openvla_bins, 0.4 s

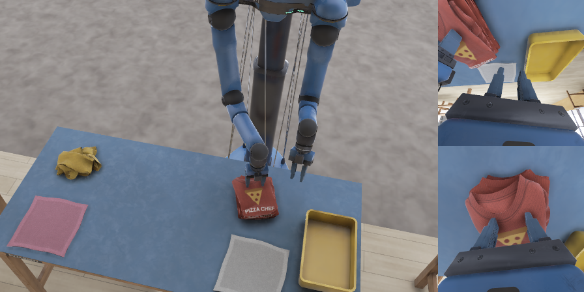R 162 168 1927, -1 64 77, 99 -7 8, 58. L 332 131 1801, -12 92 38, 89 27 -37, 31. Base. Camera 1691, 1 -64 -77

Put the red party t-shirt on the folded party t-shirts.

128 133 134 128 129 129 159 128 128 128 128 128 128 84 128 128 128
